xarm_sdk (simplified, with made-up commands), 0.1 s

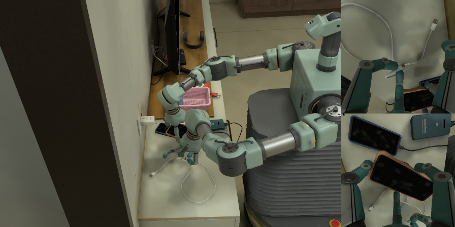R 572 -101 104, -15 -20 -97, -83 56 2, 98, tips 0 -70 148, 45 22 147, -46 22 147. L 540 61 83, 18 -7 -98, 98 0 18, 65, tips 0 99 137, 11 -3 132, -12 -3 130. Base. Camera 507 1217 1280, 6 -77 -63, -100 -2 -7
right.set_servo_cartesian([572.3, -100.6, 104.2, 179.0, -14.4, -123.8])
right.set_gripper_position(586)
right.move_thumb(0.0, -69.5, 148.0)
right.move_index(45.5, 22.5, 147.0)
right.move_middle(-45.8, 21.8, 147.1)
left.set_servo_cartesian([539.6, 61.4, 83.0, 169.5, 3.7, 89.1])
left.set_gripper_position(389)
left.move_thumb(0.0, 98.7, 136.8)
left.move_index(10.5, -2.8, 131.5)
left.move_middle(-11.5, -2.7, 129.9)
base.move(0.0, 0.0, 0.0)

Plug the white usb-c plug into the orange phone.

right.set_servo_cartesian([582.5, -91.8, 110.7, 179.7, -16.3, -129.1])
right.set_gripper_position(497)
right.move_thumb(0.0, -64.9, 148.4)
right.move_index(23.0, 15.4, 143.9)
right.move_middle(-24.1, 15.0, 144.7)
left.set_servo_cartesian([522.4, 51.3, 88.7, 167.9, 4.8, 77.9])
left.set_gripper_position(296)
left.move_index(5.1, -2.0, 128.3)
left.move_middle(-7.8, -2.8, 128.1)
base.move(-0.1, 0.0, 0.0)
